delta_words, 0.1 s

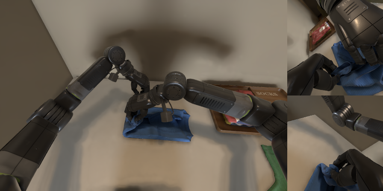R -36 432 280, -12 99 1, -99 -12 12, 0, tips 17 45 121, 21 60 125, 4 59 125, -12 55 122, -28 56 109. L -22 434 412, -5 100 0, -99 -5 9, 0, tips 17 -44 122, 22 -59 126, 4 -55 124, -13 -51 122, -27 -54 110. Base. Head 6 41. Camera 1331, -1 72 69, 100 1 0

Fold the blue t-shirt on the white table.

R right 12 down 1 near 2 tipaway 0 open 1t501512495i499488496m500494497r500501500l500500500 L right 12 near 2 tipaway 0t500484493i499514495m500504498r500499500l500500500 E501500
